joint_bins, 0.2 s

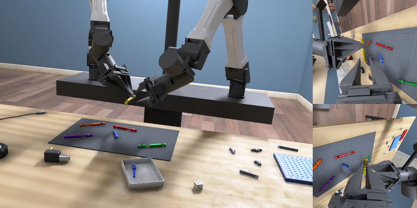R joints 27 5 137 0 64 43, 319 -52 114, 28 64 -71, 0 74 67, 8. L joints 27 28 114 3 41 43, 357 -17 123, -1 -84 -54, 1 54 -84, 26. Camera 1239 241 361, -94 -21 -27, -24 97 7

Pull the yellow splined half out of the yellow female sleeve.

128 128 128 128 128 128 0 129 128 129 121 129 132 75
